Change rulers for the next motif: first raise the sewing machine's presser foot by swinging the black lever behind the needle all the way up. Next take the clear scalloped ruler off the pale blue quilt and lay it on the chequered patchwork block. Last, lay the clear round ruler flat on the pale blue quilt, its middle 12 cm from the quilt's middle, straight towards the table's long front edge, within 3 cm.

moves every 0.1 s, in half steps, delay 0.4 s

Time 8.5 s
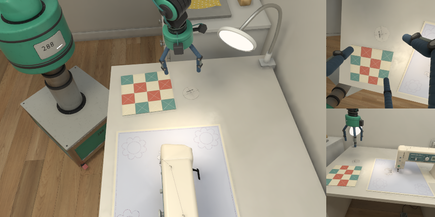C555 R509683435511599512585497447128e415527470

hold
R502504490496502496500
R504510474490504488500
R505518458484508480500
R505522448479510472500
R507526442475512470500
R507526438473512470500
R509526438473512470500
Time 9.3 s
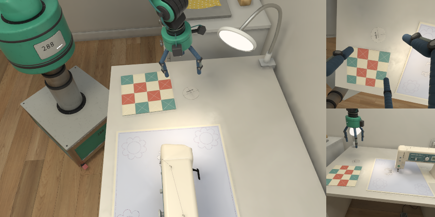C555 R509685432516599507584490446128e414526470

R509528440473512470500
R509528434471514471500
R511530424472518475500
R516532416476522478500
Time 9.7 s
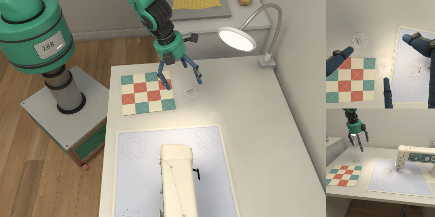C555 R511690420535593489575466443128e411526469

R524534412480526486500
R524534412482528492500
R526534410486532496500
R528536409488534498500
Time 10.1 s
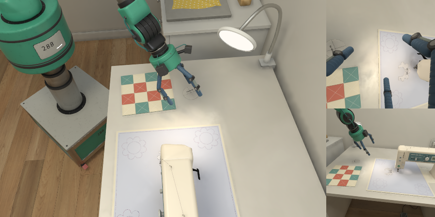C555 R514697403549580466558441444128e413534465

R530534405488536500500
R534538399488538500500
R536540397488538498500
R536538399486536498500
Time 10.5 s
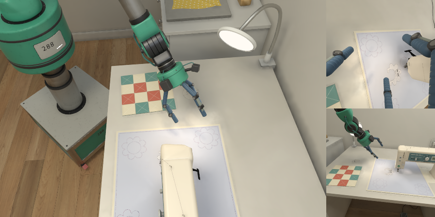C555 R518703387544575452545435440128e422540460

R530532413488532498500
R525526432490526498500
R513512460492514498500
R508504484
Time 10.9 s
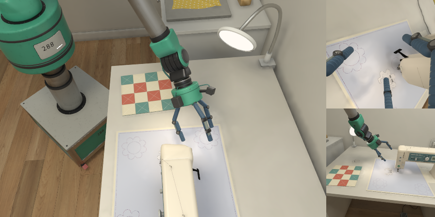C555 R525711367530571437529430435128e434554453

R502498498498500498500
hold
hold
R510508478500502500500
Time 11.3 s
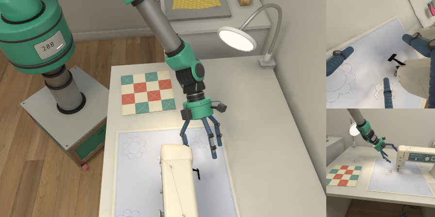C555 R529716355520568429519426435128e441569449

R517516456
R519524442500504500500
R517522446
R519522454
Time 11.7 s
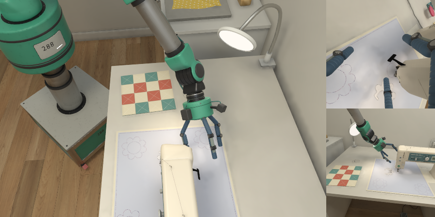C555 R530716354520567429518426435128e442570449

R517524464
R522506480
R528484493
R528472503
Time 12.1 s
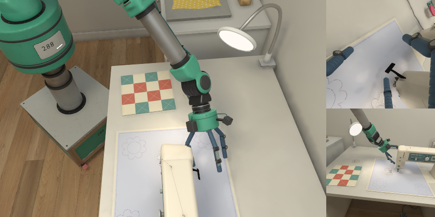C555 R534721342518567428517426435128e443580443

R526468506
R520468504
R518464504
R512462502
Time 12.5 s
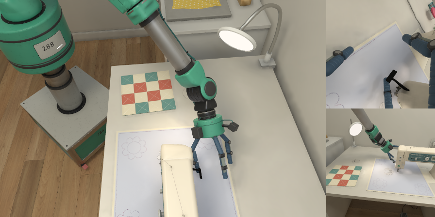C555 R538721340519567428517426435128e444584442

R508464502
R504476500
hold
hold
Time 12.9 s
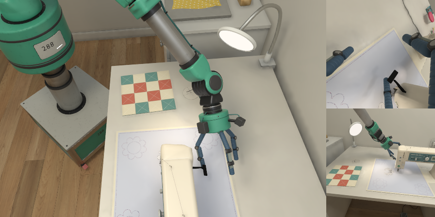C555 R542714341519567428517426435128e445582444

hold
hold
hold
R496502526
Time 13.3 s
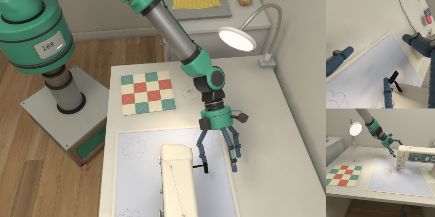C555 R543710341519567428517426435128e444579445

R491504554500500500480
R481504580
R470500587500502500460
R454504589
R439506579502500502463
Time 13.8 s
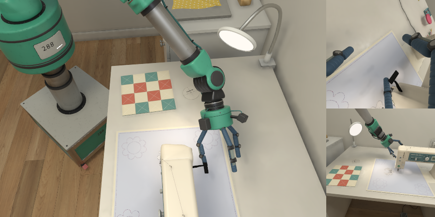C555 R542710342519567428517426435128e444578445

R419514551504502502500
R404516526506502502492
R396520506506504502500
R396520500506504502491
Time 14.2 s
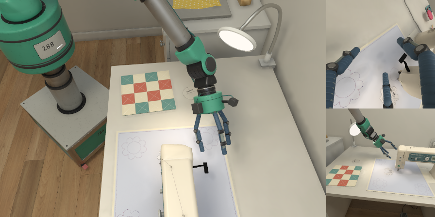C555 R537711359519567428517425435091e444569454

R398522500506504502500
R396522498506504504491
R396522498506504504500
R402520500506504502495
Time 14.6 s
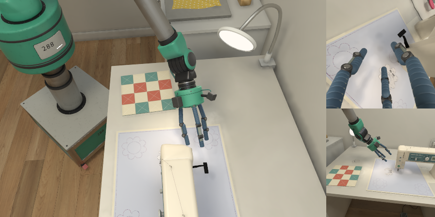C555 R518714367518569430517427433070e439560455

R420516499504504500500
R442510499502504502500
R468508501
hold
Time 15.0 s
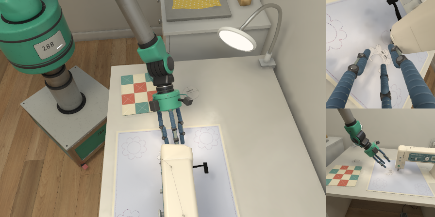C555 R495719367515572432516431430050e429554450

R498500500
hold
hold
hold
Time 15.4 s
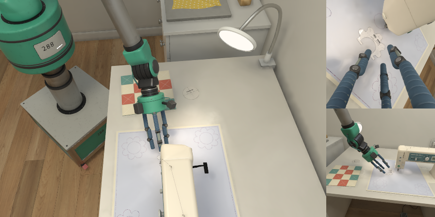C555 R485721367514573433515432428048e427553448

R502512486
R503524472
R503532468
R504528478
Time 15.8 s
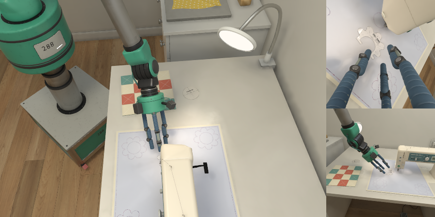C555 R484721367514573433515432428048e427553448

R502520488
R500520494
hold
R500504500
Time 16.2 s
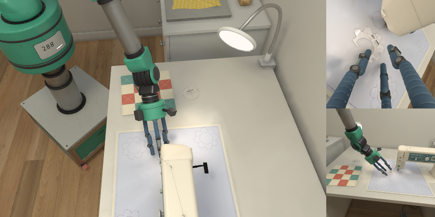C555 R485726362513573433515432428048e428557445

hold
hold
R500504500502500500482
hold
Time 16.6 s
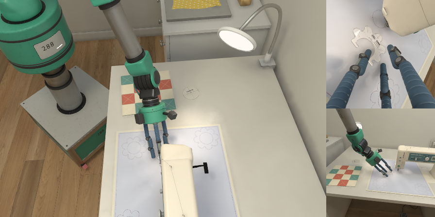C555 R485729361513573433515432428048e429561443

hold
hold
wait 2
R498492502
R498478506
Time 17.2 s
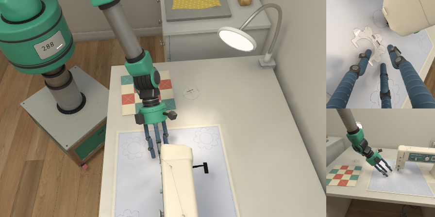C555 R485729361513574434515432428047e428561443

R498468510
R498468512
R496478510
hold
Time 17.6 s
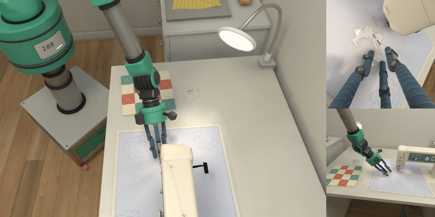C555 R485729361513574434515432428033e428560443

hold
hold
hold
R491492528
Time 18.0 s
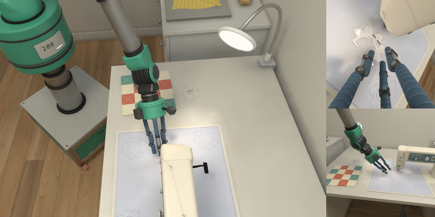C555 R485723363514574434515432428033e427555446

R481486558500498500500
R470480589500490500500
R466482601502482500500
R464490605504474502500
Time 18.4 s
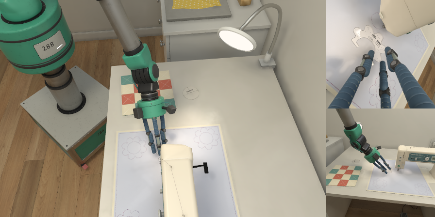C555 R484723363514574434515432428033e427555446

R468494603506466502500
R470500595506462502500
R470500593504460502500
R472500591502458500500
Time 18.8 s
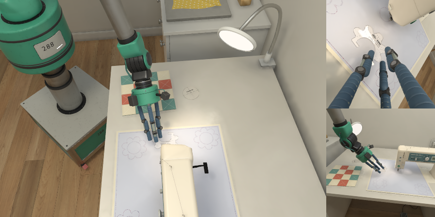C555 R479720379518574435520433429033e424548454

R472502589502458500500
R472500589500458498500
R474500586500458498500
R474502586500460496500
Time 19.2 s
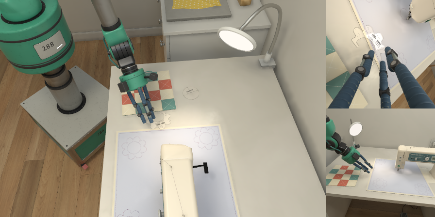C555 R472719401534576444540435436033e415540462

R474502586498462496500
R474514582498468498500
R475526574500476498500
R479536564500484498500
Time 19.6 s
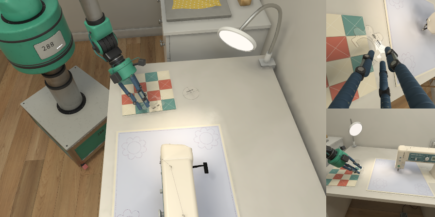C555 R467719419549575456557434450033e409538464

R483536550500490498500
R489532530
R494526512502496500500
R500514504
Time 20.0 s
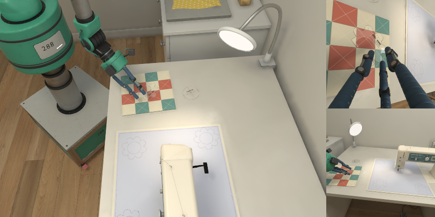C555 R461723436558574466564433463033e410542466

hold
R500500500
Re534500483
Re534502483
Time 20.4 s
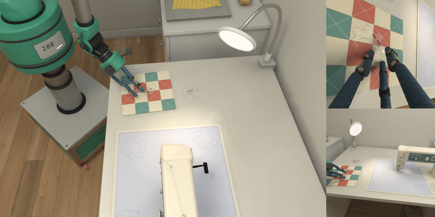C555 R460729441560573468565432466033e413547466

hold
hold
hold
hold
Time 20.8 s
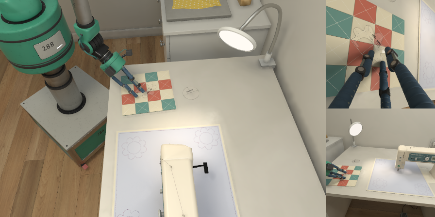C555 R459729441560574469565432466033e414547465

R498500500500500500512
hold
hold
hold
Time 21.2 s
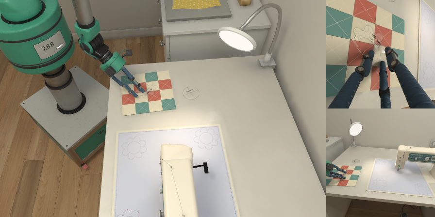C555 R460729441560574469565432466033e416547464

hold
R500500500
hold
hold
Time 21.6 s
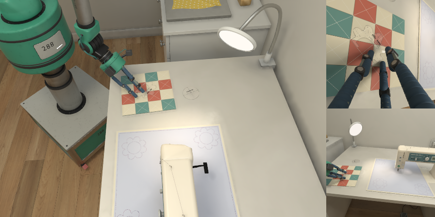C555 R460729441560574469565432466044e416547464

R502478502
R510458504
R540450503
R574464501500498500515
R598478500500496500500
R602490502500494500528
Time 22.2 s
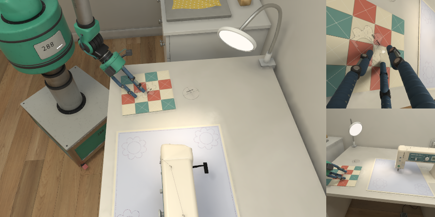C555 R460728441560574469565432466045e416546464

R606498500500492500500
R606502500500492500540
R606500500500492500526
R604500502502492500516
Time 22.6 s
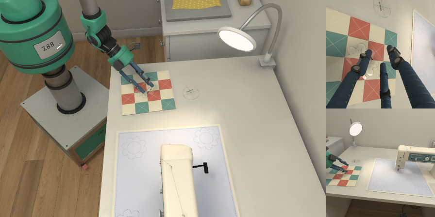C555 R475720442561574470566432467045e417539472

R604500500502492500500
R598500500500494500509
R582500501500494500500
R558500501
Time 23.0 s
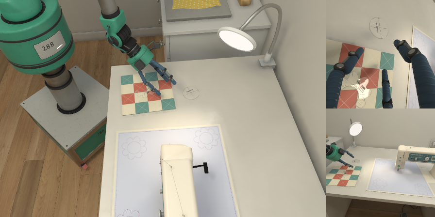C555 R494721442562574472567432470087e422542474

R530498499
hold
hold
hold
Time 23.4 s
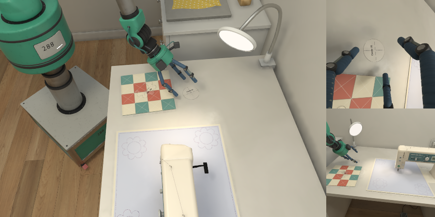C555 R514721442562574475569433473106e428546475

R512514496
R522524490
R526532490
R520524492
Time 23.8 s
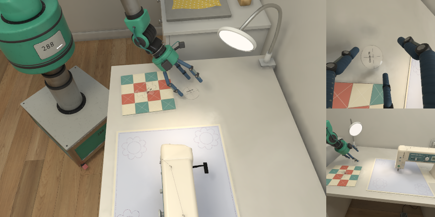C555 R518721442563574476569433473106e429547476

R508522496
R504518498
R500512500
hold
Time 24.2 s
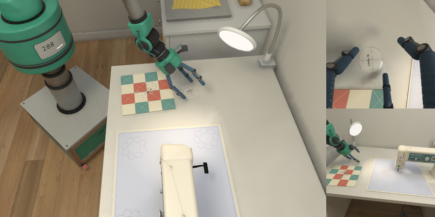C555 R522725440563574476569433473106e432551474

hold
R500502500500500500478
hold
hold
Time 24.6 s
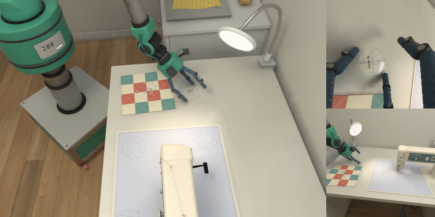C555 R523728440563574476569433473107e434554474

hold
hold
hold
hold
hold
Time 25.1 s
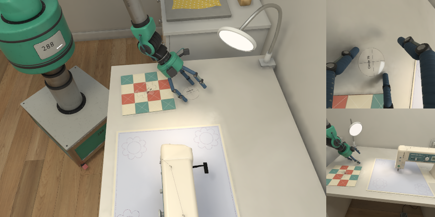C555 R523728440562575476570433473095e434554474

R498496502
R492482504500500500506
R490470504
R488466504
R492476502
hold
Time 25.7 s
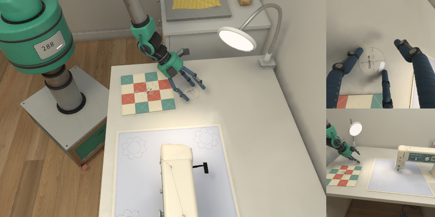C555 R523728440563574476569433473089e434554474

hold
hold
R500498500
R500498500
